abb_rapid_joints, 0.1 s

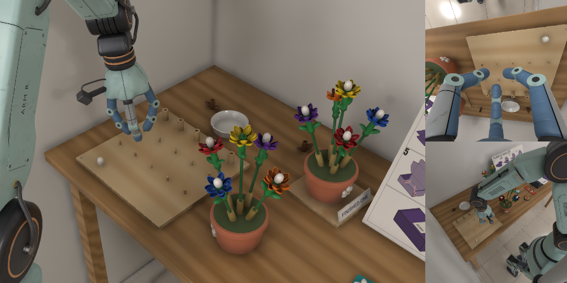R joints -32 16 113 -19 49 -7, 364 185 947, 3 -17 -98, 61 78 -11, 26, tips 0 -21 147, 19 11 147, -18 11 147. Torso joints 248. Base. Camera -164 -546 1658, 55 54 -64, 71 -71 2
MoveAbsJ [-31.9,15.8,113.0,-19.1,48.6,-7.4], vmax, fine, tool0;
g_MoveTo 26.5;
Set_thumb [0.0,-21.3,147.0];
Set_index [18.5,10.9,146.7];
Set_middle [-18.1,10.6,146.7];
Set_torso [248.2];
Set_base [0.0,0.0,0.0];

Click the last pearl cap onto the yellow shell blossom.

MoveAbsJ [-34.9,19.8,112.9,-15.7,42.5,-8.9], vmax, fine, tool0;
g_MoveTo 26.8;
Set_thumb [0.0,-21.5,147.0];
Set_index [18.3,10.9,146.7];
Set_middle [-18.4,10.2,146.9];
Set_base [-0.1,0.0,0.0];
